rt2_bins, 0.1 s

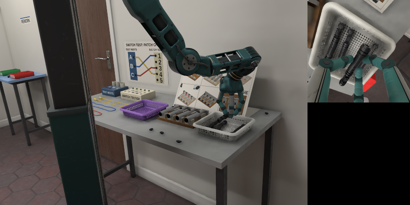R 483 107 81, 0 0 -100, 57 -82 0, 23, tips 0 -22 152, 16 9 152, -16 9 151. Base. Camera -4 -818 458, 17 94 -29, 98 -20 -8

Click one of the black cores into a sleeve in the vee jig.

0 128 128 128 128 128 128 241 128 128 128 128 128 128 128 128 128 113 128 128
